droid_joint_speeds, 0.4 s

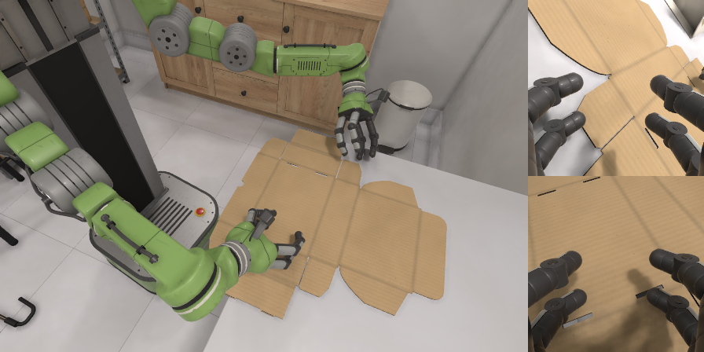R joints 6 7 52 41 92 -114 52, 606 -48 828, 14 80 -58, 98 -21 -5, 54, tips 18 -35 147, 18 35 147, -18 35 147, -18 -35 147. L joints 27 17 47 28 95 -105 78, 668 251 834, 48 -75 -46, -48 -66 58, 54, tips 18 35 147, 18 -35 147, -18 -35 147, -18 35 147. Torso joints 587. Base. Camera 716 -317 1383, -30 53 -79, 86 52 2

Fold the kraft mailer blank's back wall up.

[-0.21, -0.22, 0.07, 0.14, 0.05, -0.08, -0.15, 0.57, 0.000, 0.000, 0.000, 0.000, 0.000, 0.000, 0.000, 0.000, 0.000, 0.000, 0.000, 0.000, -0.04, 0.47, -0.36, -0.45, 0.13, 0.36, 0.52, 0.57, 0.000, 0.000, 0.000, 0.000, 0.000, 0.000, 0.000, 0.000, 0.000, 0.000, 0.000, 0.000, 0.000, 0.000, 0.000, 0.000]
